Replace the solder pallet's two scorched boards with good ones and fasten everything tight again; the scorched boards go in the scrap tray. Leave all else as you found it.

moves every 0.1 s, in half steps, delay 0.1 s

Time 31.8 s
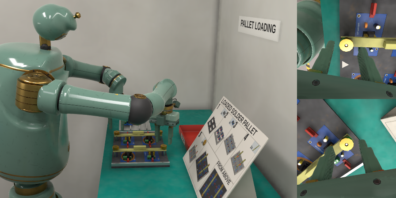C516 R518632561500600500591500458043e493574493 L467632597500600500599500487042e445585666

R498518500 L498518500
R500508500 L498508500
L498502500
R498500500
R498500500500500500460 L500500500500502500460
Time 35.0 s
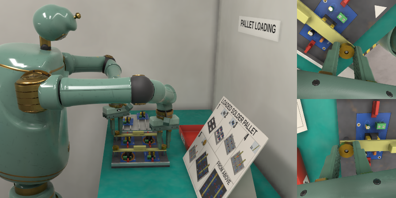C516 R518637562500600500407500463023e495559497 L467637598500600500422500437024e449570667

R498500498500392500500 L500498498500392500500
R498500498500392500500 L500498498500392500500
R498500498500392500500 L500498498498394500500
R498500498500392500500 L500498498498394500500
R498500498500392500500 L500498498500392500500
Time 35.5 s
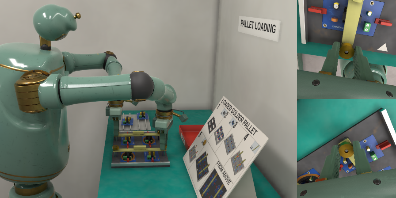C516 R518637562500600500482500402023e494556498 L467637598500600500511500401024e450565667

R498500498500400500500 L500498498500400500500e502492498
R498500498500438500500 L500498498500436500500
R498500500500478500500
hold
L500498498500500500500
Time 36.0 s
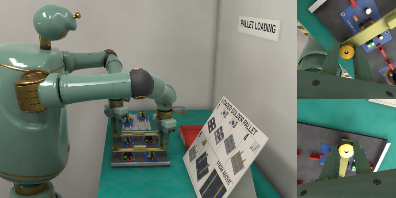C516 R518637562500600500548500412023e494555499 L467637598500600500572500430024e451563666

hold
L500498500
hold
hold
hold
L500500500500500500500
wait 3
R498500498500504500515 L500498500500506500514
R498500498500524500511 L500498498500524500510
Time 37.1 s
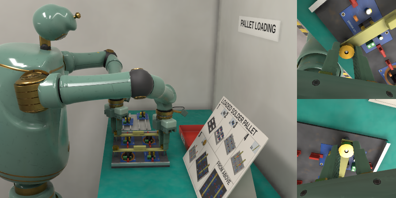C516 R518637561500600500548500412023e494555499 L467637598500600500572500431024e451563666

R498500498500550500500 L498498498500548500500
R500498500500578500500 L498500498500578500500
R500498500500600500500 L498500500500600500500
R500500500500610500500 L498500500500610500500
R500500500500610498500 L498500500500610500500
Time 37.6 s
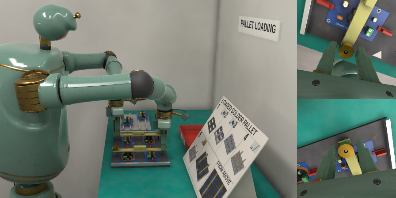C516 R518637561500600500485500401034e494556498 L467637598500600500515500401034e450565666

R500498500500610498500 L500498500500612500500
R498498500500612500500 L500500500500612500500
R498500500502612500500 L500500500500612498500
R500498500502612500500 L498500500500610498500e494522502
R500498498500612500500 L498498498500610500500
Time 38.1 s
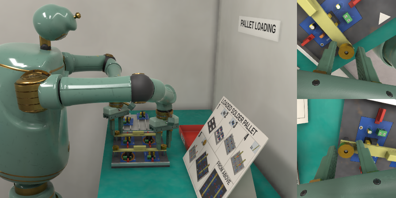C516 R518637561500600500407500464034e494558497 L467637598500600500421500438034e449569667

R498500500500610500500 L500500500500610500500
R498500500500610500500 L500500500500612500500
R500498500500610500500 L498498500500610498500
R500498500500610500500 L498500500500612498500
R498500500500612500500 L500500500500612500500
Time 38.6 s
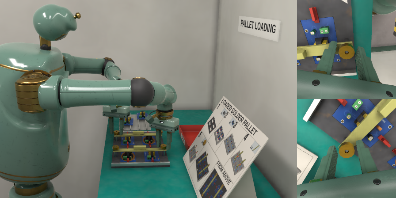C516 R518637561500600501422499562034e495561496 L467636597500600500407500537034e448574668

R498500500500612500500 L500500500502610500500
R498500498498610500500 L500498500500610498500e494522498
R500498500498610500500 L498498500500612498500
R500498502500610500500 L498500500500610500500
R500500500500612500500 L498500500500612500500
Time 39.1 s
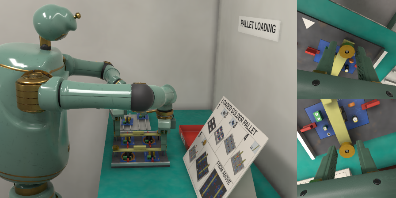C516 R518637561500600500504500600034e495565495 L467636598500600500475500597034e446579667

R498500498500612500500 L500500500500612500500
R498498500500610498500 L500500500500610500500
R498500500500610500500 L498500498500610500500
R500500500500612500500 L498500500500612500500e492524498
R500498500500604500500 L500498500500604500500
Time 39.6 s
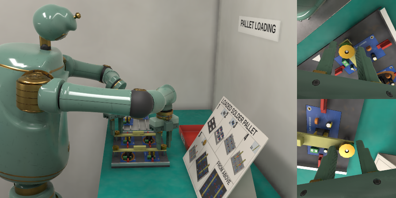C516 R518637561500600500588500547034e494569494 L467637597500600500571500570034e445583667

R498498500500564500500 L500498500500564500500
R498500500500522500500 L498500500500522500500
R500500500500504500500 L498500500
hold
R498498500
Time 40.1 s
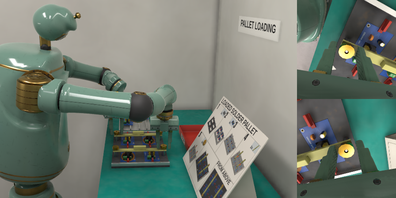C516 R518637561500600500600500498034e494572494 L467637598500600500596500527034e444586666

hold
R500498500500488500466 L500498500500488498466
R500500500500464500500 L500498500500466498500
R498500500500436500500 L500500500500436500500
R498500500500410500500 L500500500500410500500
R498500500500396500500 L500500500500394500500
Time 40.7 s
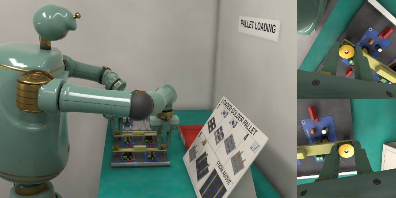C516 R518637561500600500597500524025e494570494 L467636598500600500586500551025e445585667

R498500500500390500500 L500500500500388500500
R498500500500388500500 L498500498500388500500
R498500500500388500500 L498500498500390500500
R498500500500388500500 L498500498500388500500e502490502
R498500498500388500500 L498500498500390500500
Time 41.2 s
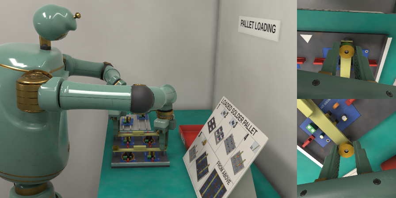C516 R518637561500600500530500595025e495565495 L467636598500600500501500600025e446579667

R498500498500388500500 L498500498500388500500
R498500498500390500500 L498500498500390500500
R498500498500390500500 L498500498500390500500
R498500498500390500500 L500500498500390500500
R498500498500388500500 L500500498500388500500
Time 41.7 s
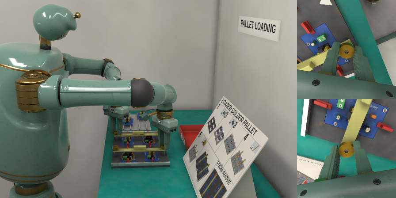C516 R518637562500600500433500574025e495561496 L467636598500600500414500551025e447575667

R498500498500390500500 L500500498500390500500
R498500498500388500500 L500500498500388500500
R498500498500388500500 L500500496500388500500
R498500498500388500500 L500500496500388500500
R498500498500390500500 L500500496500390500500
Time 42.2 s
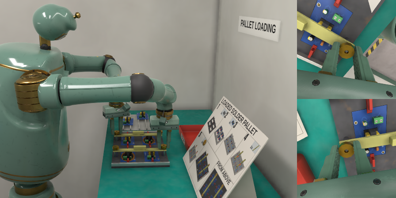C516 R518637562500600500402500479025e494558497 L467636598500600500413500451025e449570667

R498500498500390500500 L500500496500390500500e502494502
R498500498500388500500 L500500496500388500500
R498500498500388500500 L500498498500388500500
R498500498500388500500 L500498498500390500500
R498500498500388500500 L500498498500388500500
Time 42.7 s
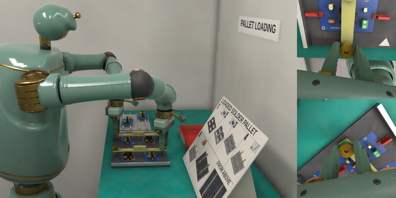C516 R518637562500600500469500405025e494555498 L467636598500600500499500400025e450566667

R498500498500390500500 L500500498500388500500
R498500498500414500500 L500500498500414500500
R498500498500456500500 L500500498500458500500
hold
hold
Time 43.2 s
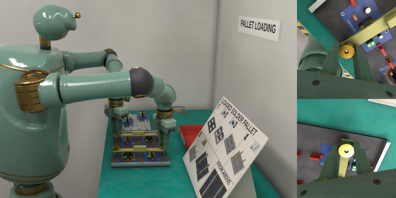C516 R518637561500600500548500412025e494554499 L467636598500600500572500430025e451563666

L500498500500500500500
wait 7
R498500498500506500515 L500498500500504500515
R498500498500524500509 L500500498500524500509
R500500498500548500500 L500500498500550500500
R500500500500578500500 L498500498500578500500
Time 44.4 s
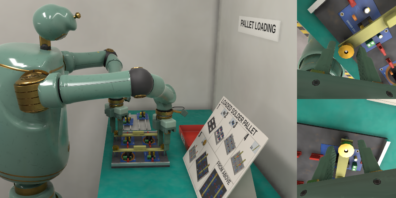C516 R518637561500600500542500409035e494554499 L467636598500600500567500426040e451563666

R498498500500600500500 L498498500500598500500
R498498500500610500500 L500498500500610500500
R500498500502612500500 L500500500500612500504
R500500500500612500500 L498500500500612498500
R500500500500612500500 L498500500500612498500
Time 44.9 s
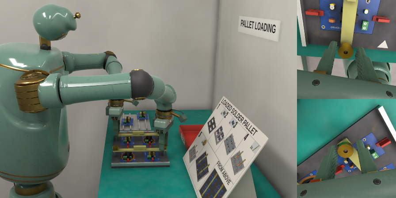C516 R518637561500600500456500410034e494556498 L467636597500600500484500401034e450566667

R498498500500610498500 L500500500500610500500
R498498500500612498500 L500500500500612500500
R500500500500612500500 L498500500500612500500e494522502
R500500500500610500500 L498498500500610500500
R500498500500612500500 L500498500500610498500
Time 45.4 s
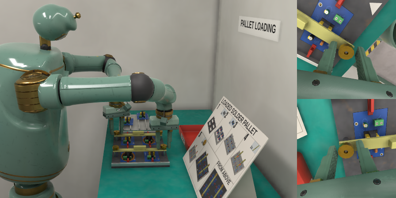C516 R518637561500600500400500494034e494558497 L467636597500600500406500466034e449571667

R498498500500612500500 L500500500500610498500
R498500500500612500500 L498500500500612500500
R500500500500610498500 L498500500500610500500
R500498500500612498500 L500500500500612498500
R498498500500610500500 L500500500500610498500
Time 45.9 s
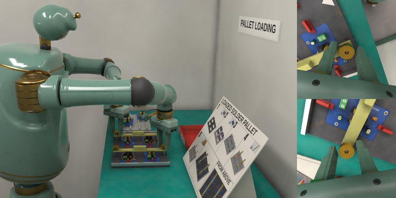C516 R518637561500600500446500584034e495561496 L467636598500600500423500564034e447575668

R498498500500610500500 L500498500500612500500e494522498
R500500498500612500500 L498498500500612500500
R500500500500612500500 L498500500500612498500
R498500500500612500500 L498500500500612498500
R498500500500610500500 L500500498500610500500
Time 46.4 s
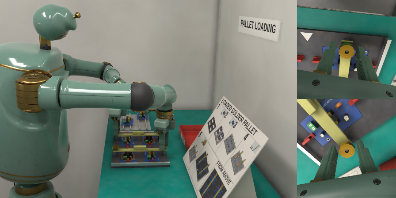C516 R518637561500600500545500589034e494564495 L467636598500600500517500599034e446580667

R500498500500610500500 L500500498500610500500
R500498500500612500500 L500498500500612500500
R498500500500604500500 L498498500500604500500e494522498
R498500500500564500500 L498500500500564500500
R498500500500522500500 L498500500500524500500
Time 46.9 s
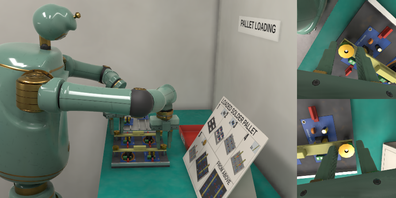C516 R518637561500600500599500517034e494569494 L467636597500600500589500545034e445585667

hold
R500498500500500500500
hold
R498498500500496500466 L500500500500494500466
R498498500500476500500 L500500500500476500500
